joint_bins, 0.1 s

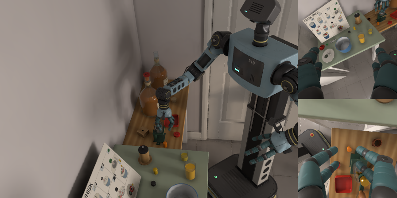R joints 17 25 -22 93 37 -89 55, 489 -208 196, 13 17 -98, 83 -55 1, 37, tips 19 -27 131, 19 26 131, -19 27 131, -19 -27 131. L joints -7 41 47 127 -89 97 -145, 402 355 505, 58 -53 -62, -81 -47 -35, 112, tips 19 66 131, 19 -66 131, -19 -66 131, -19 66 131. Torso joints 867. Base. Camera 1002 797 1364, -31 -71 -64, -87 47 -11

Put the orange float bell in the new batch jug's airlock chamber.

128 127 127 117 128 137 121 84 128 128 128 128 128 128 128 128 128 128 128 128 128 128 128 128 128 128 128 255 128 128 128 128 128 128 128 128 128 128 128 128 128 128 128 128
